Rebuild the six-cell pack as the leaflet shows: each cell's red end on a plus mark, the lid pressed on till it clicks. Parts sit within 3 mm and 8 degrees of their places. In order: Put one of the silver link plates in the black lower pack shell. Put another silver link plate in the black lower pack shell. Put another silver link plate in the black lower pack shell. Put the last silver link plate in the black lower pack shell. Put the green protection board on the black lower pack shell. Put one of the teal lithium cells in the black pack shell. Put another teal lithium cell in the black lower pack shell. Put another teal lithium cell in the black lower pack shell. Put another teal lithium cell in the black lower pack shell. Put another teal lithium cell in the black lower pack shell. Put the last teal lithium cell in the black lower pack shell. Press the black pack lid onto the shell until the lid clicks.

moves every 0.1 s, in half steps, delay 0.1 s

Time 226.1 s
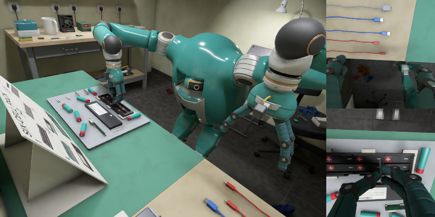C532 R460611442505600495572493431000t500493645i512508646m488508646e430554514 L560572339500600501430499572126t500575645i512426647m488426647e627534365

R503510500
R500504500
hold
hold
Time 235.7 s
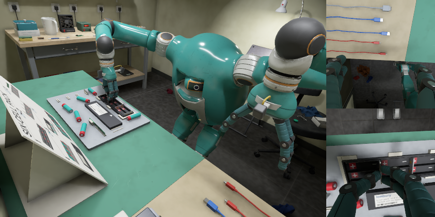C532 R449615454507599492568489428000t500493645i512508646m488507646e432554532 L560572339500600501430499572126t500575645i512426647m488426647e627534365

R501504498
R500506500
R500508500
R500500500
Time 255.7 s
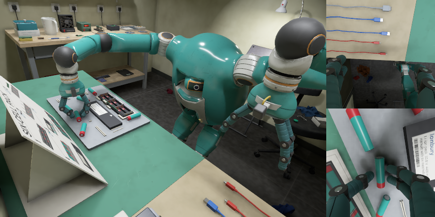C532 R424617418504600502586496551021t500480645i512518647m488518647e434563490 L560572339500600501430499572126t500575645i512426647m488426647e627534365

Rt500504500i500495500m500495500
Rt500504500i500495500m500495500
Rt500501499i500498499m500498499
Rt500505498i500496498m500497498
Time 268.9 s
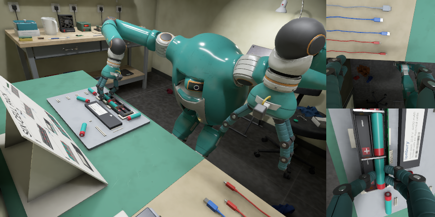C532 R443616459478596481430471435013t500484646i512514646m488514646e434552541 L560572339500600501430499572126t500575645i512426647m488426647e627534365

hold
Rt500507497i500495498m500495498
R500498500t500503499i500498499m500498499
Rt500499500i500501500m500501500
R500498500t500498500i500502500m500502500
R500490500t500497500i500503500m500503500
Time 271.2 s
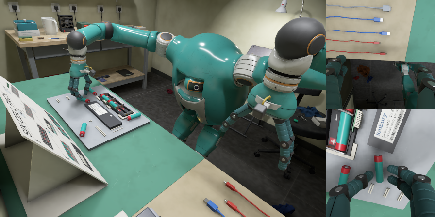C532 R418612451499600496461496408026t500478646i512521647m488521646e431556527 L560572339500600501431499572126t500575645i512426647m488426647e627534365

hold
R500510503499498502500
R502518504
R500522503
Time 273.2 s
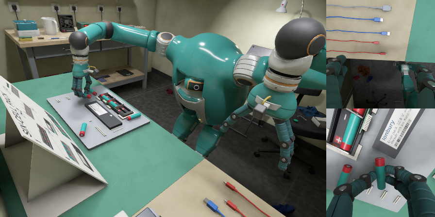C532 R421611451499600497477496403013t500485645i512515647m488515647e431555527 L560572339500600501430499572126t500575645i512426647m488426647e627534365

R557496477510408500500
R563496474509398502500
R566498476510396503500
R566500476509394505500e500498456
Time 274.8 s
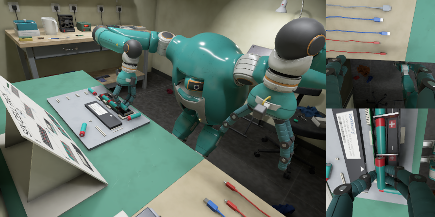C532 R467611434484597484570523567013t500485645i512515647m488515647e431558502 L560572339500600501430499572126t500575645i512426647m488426647e627534365

R500504500
hold
hold
R499502502
R499506502500504500500
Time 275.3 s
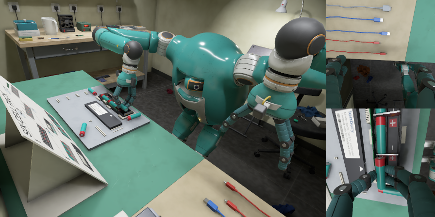C532 R467612434483597484570523568013t500485645i512515647m488515647e431558502 L560572339500600501430499572126t500575645i512426647m488426647e627534365

R500510500
R500510500
R500508500
R500506500
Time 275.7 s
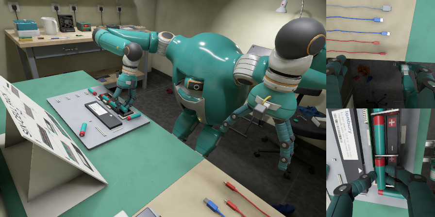C532 R467614434483597484571523566013t500485645i512515647m488515647e431559502 L560572339500600501430499572126t500575645i512426647m488426647e627534365

R500508500
R500510500
R500508500
R501506498
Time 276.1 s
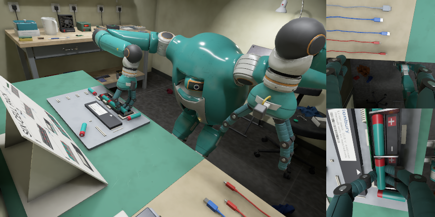C532 R467616434483597484571523566013t500485645i512515647m488515647e431560502 L560572339500600501430499572126t500575645i512426647m488426647e627534365

R501506498498500499500
R500506500
R499506502
R500500500
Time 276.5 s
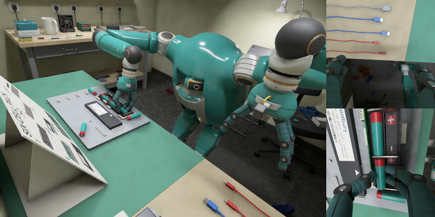C532 R467617434484597484571523566013t500485645i512515647m488515647e431561502 L560572339500600501430499572126t500575645i512426647m488426647e627534365

hold
hold
Rt500508498m500493497
hold
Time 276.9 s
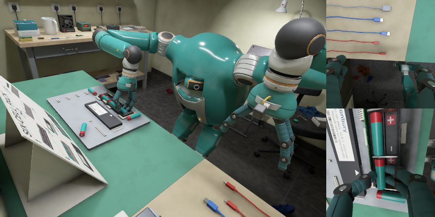C532 R467617434484597484571523566013t500485645i512515647m488515647e431561502 L560572339500600501430499572126t500575645i512426647m488426647e627534365

hold
R498498499t500505498i500496498m500496498
Rt500501499i500499500m500499500
Rt500499499i500501500m500501500
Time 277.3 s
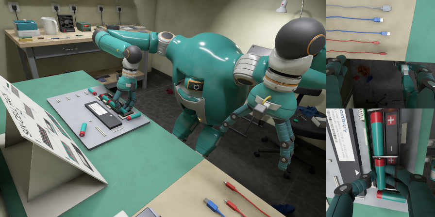C532 R467616434484597484571523566013t500485646i512515647m488515646e431561502 L560572339500600501430499572126t500575645i512426647m488426647e627534365

R500498500t500497499i500502500m500503500
R500490500t500497500i500504500m500504500
R500482500i500503500m500503500
Rt500498500i500502500m500501500
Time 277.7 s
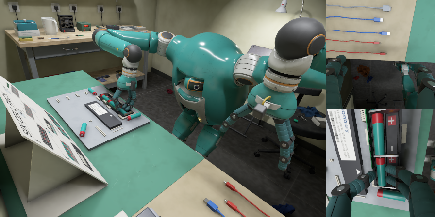C532 R467615434484597484571523566019t500482645i512518647m488518646e431560502 L560572339500600501430499572126t500575645i512426647m488426647e627534365

hold
hold
R502500501
R502498501
R500490500
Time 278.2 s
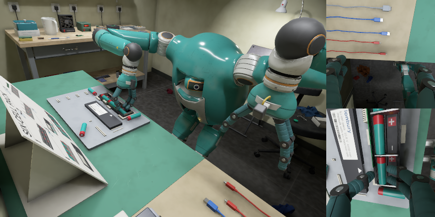C532 R467614434484597484571523566021t500480645i512519647m488519646e431560502 L560572339500600501430499572126t500575645i512426647m488426647e627534365

R497480497t500498500i500502500m500502500
R489478488504506498500
R478484474505512497500t500498500
R462492451506520492500
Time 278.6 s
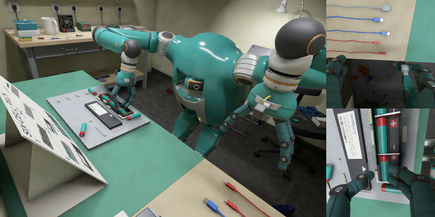C532 R465610432484598486573521565024t500479645i512521647m488520646e431558502 L560572339500600501430499572126t500575645i512426647m488426647e627534365

R447498436509528489500
R437500422509534486500
R432500416510538485500
R431500417507538485500
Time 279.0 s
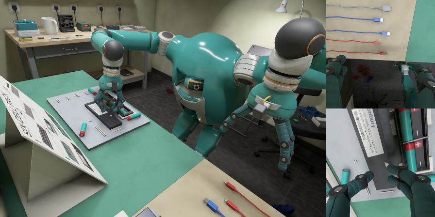C532 R454609418491599495587510548026t500478645i512521647m488521646e434559492 L560572339500600501430500572126t500575645i512426647m488426647e627534365

R434500420506536487500
R441500431505532488500
R452500442503526490500e535494435
R466508459501518493500e527496455
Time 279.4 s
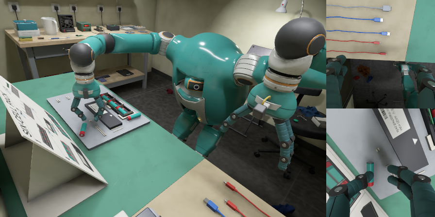C532 R441609402502600501597498524026t500478645i512521647m488521646e440560477 L560572339500600501430500572126t500575645i512426647m488426647e627534366

R479514475500510497500
R490516490
R495512496500502500500
hold
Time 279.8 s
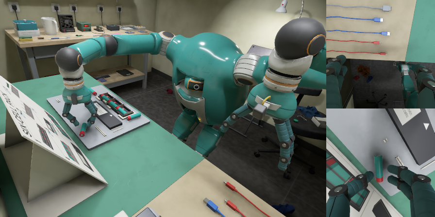C532 R437612397505600502598495518026t500478645i512521647m488521646e445560470 L560572339500600501431499572126t500575645i512426647m488426647e627534366

hold
hold
R500508500499500502500
R500518500
R500522500499500502500
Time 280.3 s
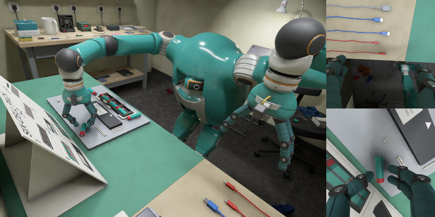C532 R437613397505600501598495517026t500478645i512521647m488521646e445561470 L560572339500600501430499572126t500575645i512426647m488426647e627534366

R498520499t500504500i500495500m500496500
R500516500t500505500m500495500
R500512500i500495500
Rt500505500i500494500m500495500
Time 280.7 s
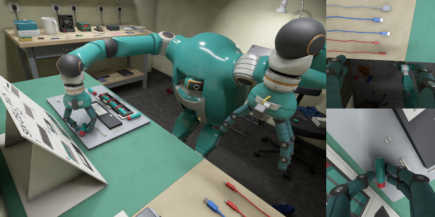C532 R436617397504600501598496517020t500481645i512518647m488518646e444564470 L560572339500600501430499572126t500575645i512426647m488426647e627534366

Rt500505500i500495500m500495500
Rt500499500i500497500m500495500
Rt500502499i500498499m500499499
Rt500506498i500495498m500497499
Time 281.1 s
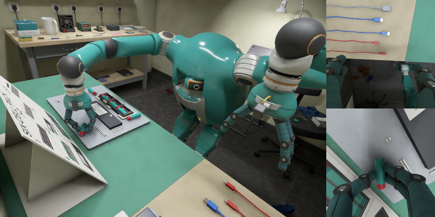C532 R436618397504600501598496517014t500483646i512515647m488515647e444564470 L560572339500600501430499572126t500575645i512426647m488426647e627534366

Rt500510496i500494497m500496498
R500500500i500493497m500495498
R500490500t500509496m500493497
R500478503t500508497i500492497
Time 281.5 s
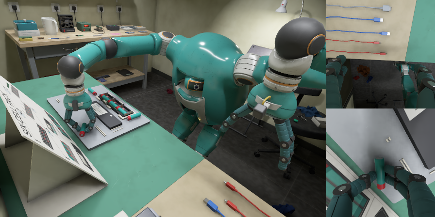C532 R436618397504600501598496517013t500484645i512514647m488515647e444564470 L560572339500600501430499572126t500575645i512426647m488426647e627534366

R501466511498512499500
R504462527500530497500m500494498
R506470546499552494500
R509484564501572493500e460494574
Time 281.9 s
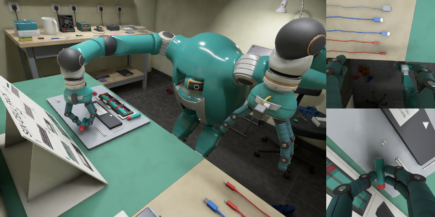C532 R437612400505600500600495507012t500484645i512514647m488514646e442561474 L560572339500600501430499572126t500575645i512426647m488426647e627534366

R509494580499586492500e457498594
R511496587496594492500e460500609
R515498590495598491500e467498616
R515500590495600491500e477494613
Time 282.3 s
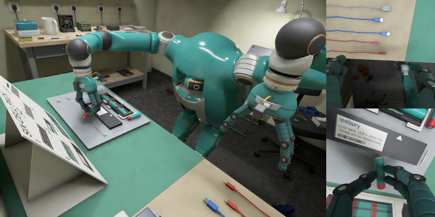C532 R439609416508599494586490449012t500484645i512514647m488514646e433561493 L560572339500600501430499572126t500575645i512426647m488426647e627534366

R515500590494600492500e486490618
R515502590492600494500e496484616
R514500587491600495500e505478608
R516500588491598498500e513474601
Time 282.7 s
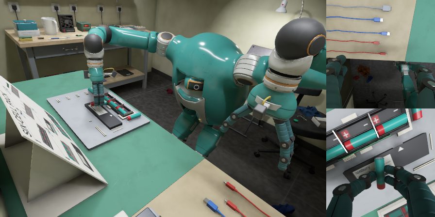C532 R442610435504598483528482406012t500484645i512514647m488514646e430558519 L560572339500600501430499572126t500575645i512426647m488426647e627534365

R516500588493598499500e519472590
R516500585493596499500e522472577
R513502573494584501500e520476558
R510500554496566502500
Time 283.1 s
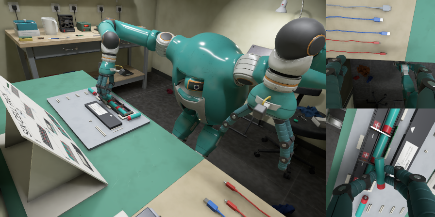C532 R445610454489597478459476412012t500484645i512514647m488514646e433553539 L560572339500600501430499572126t500575645i512426647m488426647e627534365

R506506536499544502500
R504510521499524502500
R501510508500510500500
R502508501
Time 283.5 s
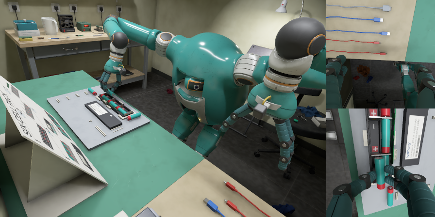C532 R446611463480596481432473432012t500484645i512514647m488514646e436550545 L560572339500600501430499572126t500575645i512426647m488426647e627534366

hold
hold
hold
R500502500498502499500
R499504502495504496500
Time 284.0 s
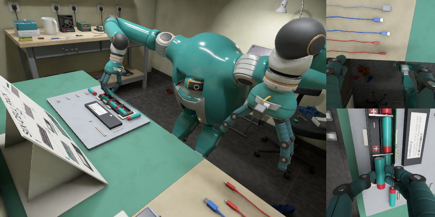C532 R447612463480596482431473433012t500484645i512514647m488514646e436551544 L560572339500600501430499572126t500575645i512426647m488426647e627534365

R500506503
R502508501
R500508500498500499500
R500508500
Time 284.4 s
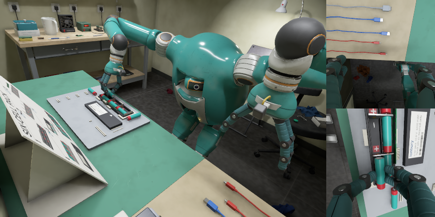C532 R447613463481596480429473435012t500484645i512514647m488514646e436551546 L560572339500600501430499572126t500575645i512426647m488426647e627534365

R500508500
R500508500
R500508500
R500508500
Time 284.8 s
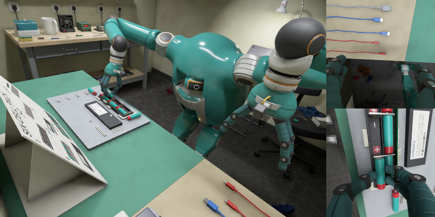C532 R447615463482596480429473435012t500484645i512514647m488514646e436551546 L560572339500600501430499572126t500575645i512426647m488426647e627534365

R500506500
R500500500t500506498i500495498m500496498
hold
hold
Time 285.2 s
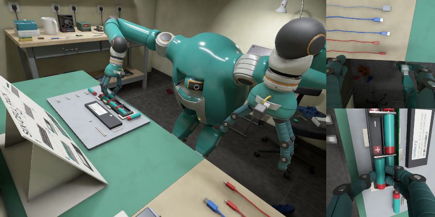C532 R447616463482596480429473435012t500485645i512514647m488514646e436552546 L560572339500600501430499572126t500575645i512426647m488426647e627534365

hold
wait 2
R500498500t500504499i500496499m500496499
Rt500502500i500498500m500499500
Rt500499500i500501500m500501500
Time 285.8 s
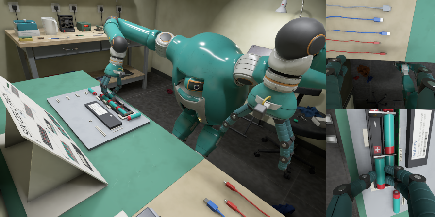C532 R447615463482596480429473435013t500484645i512514647m488514646e436551546 L560572339500600501430499572126t500575645i512426647m488426647e627534365

R500498500t500498500i500502500m500502500
R500490500t500497500i500504500m500503500
R500484500t500497500i500504500m500503500
R500488500t500498500m500503500
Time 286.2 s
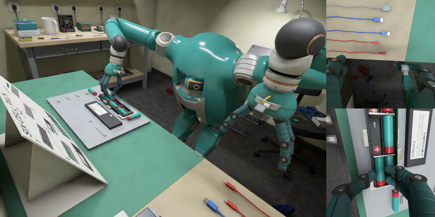C532 R447614463482596479429473435017t500482646i512517647m488516646e436551546 L560572339500600501430499572126t500575645i512426647m488426647e627534365

hold
Rt500499500i500501500
R500500500
R497498500t500497500i500502500m500502501
R482488506504500498500t500498500i500502500
R463480514508500494500
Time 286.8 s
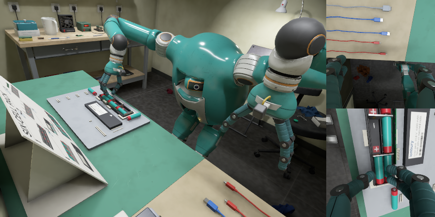C532 R447613463482596480429473435022t500480646i512519647m488519646e436550546 L560572339500600501430499572126t500575645i512426647m488426647e627534365

R436484525513498490500m500501500
R415490534517498486500
R415496534517498486500
R426500530516498487500
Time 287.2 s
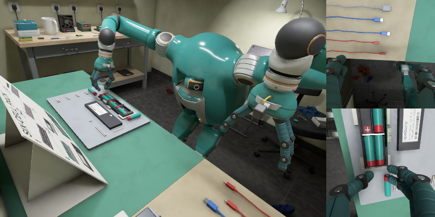C532 R434610468489599488428484433025t500478646i512521647m488520647e438549550 L560572339500600501430499572126t500575645i512426647m488426647e627534366

R449508521512498492500
R471516510507500498500
R487514503503500500500
R496508502
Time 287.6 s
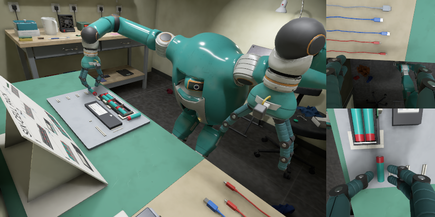C532 R423611473496600497428495431025t500478646i512521647m488521647e437550549 L560572339500600501430499572126t500575645i512426647m488426647e627534365

R500504500
R500502500
hold
hold
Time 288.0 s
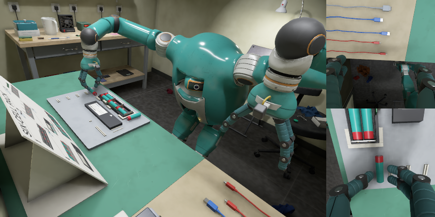C532 R422612473496600497428495431025t500478646i512521647m488521647e437550548 L560572339500600501430499572126t500575645i512426647m488426647e627534366

R500508500
R500518500500502500500
R500524500
R500522500t500504500i500495500m500495500
R500516500t500505500
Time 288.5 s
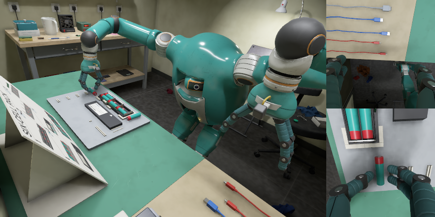C532 R422615473496600497427495431025t500478646i512521647m488521647e437551548 L560572339500600501430499572126t500575645i512426647m488426647e627534365

R500512500t500505500i500494500m500495500
Rt500505500i500494500m500494500
Rt500501500i500494500m500494500
Rt500501499i500499499m500499499
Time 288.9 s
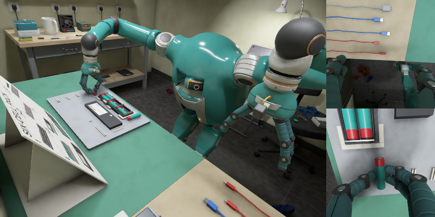C532 R422618473496600497427495431015t500483646i512515647m488516647e437552548 L560572339500600501430499572126t500575645i512426647m488426647e627534365

Rt500505498i500497498m500497498
Rt500509497i500495498m500496498
Rt500510497i500494498m500494498
R500498500
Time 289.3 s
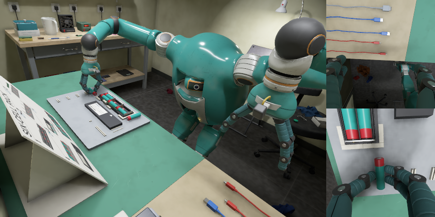C532 R422618473496600497427495431014t500483645i512514647m488515647e437552548 L560572339500600501430499572126t500575645i512426647m488426647e627534365

R500490500i500493498m500493498
R500478500500498500500i500492497
R505466497503486500500
R512460492503468500500
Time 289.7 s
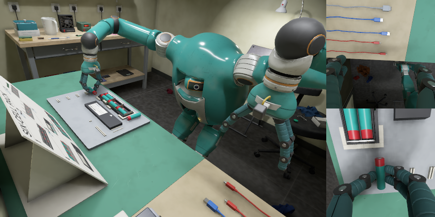C532 R422616473496600497428495431013t500484645i512515647m488515647e437552548 L560572339500600501430499572126t500575645i512426647m488426647e627534365

R523470485503444497500
R531484481505424497500e491502477
R536494475508408496500e487504466
R541496472510398498500
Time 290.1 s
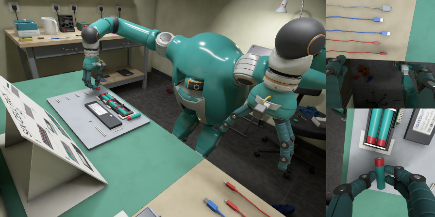C532 R427610471499600499459498409013t500484645i512514647m488514647e436551545 L560572339500600501430499572126t500575645i512426647m488426647e627534366

R544500471508394499500
R544498471507394501500
R544500474507394504500
R544500474508394506500e490506456
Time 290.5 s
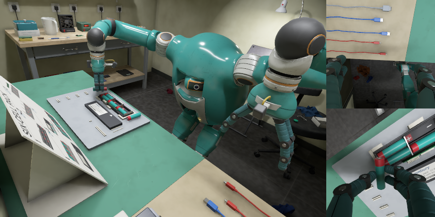C532 R436609465498600504535505406013t500484645i512514647m488514647e433554536 L560572339500600501430499572126t500575645i512426647m488426647e627534365

R544500474506394508500e493502458
R544500471505394507500
R544500474502394507500
R544500474501394508500
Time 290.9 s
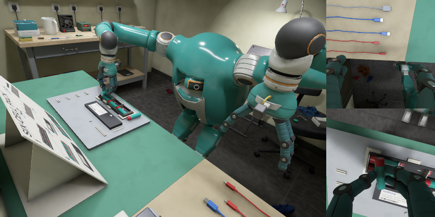C532 R445609459489599504591512460013t500484645i512514647m488514647e431555528 L560572339500600501430499572126t500575645i512426647m488426647e627534366

R543500476500396510500
R543500476498398509500e500500484
R536500481498412506500
R528500484499430504500
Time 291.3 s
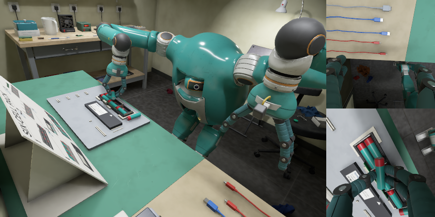C532 R455609453483598492589519542013t500484645i512514647m488514647e430557523 L560572339500600501430499572126t500575645i512426647m488426647e627533366

R519508490497454503500
R509512495497474500500
R504512498
R500508500500498500500
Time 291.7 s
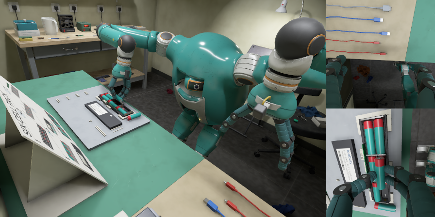C532 R459611451485598485572521566013t500484645i512514647m488514647e430558523 L560572339500600501430499572126t500575645i512426647m488426647e627534366

R500504500
hold
R500500500500500500500
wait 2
R500504500
R501508498
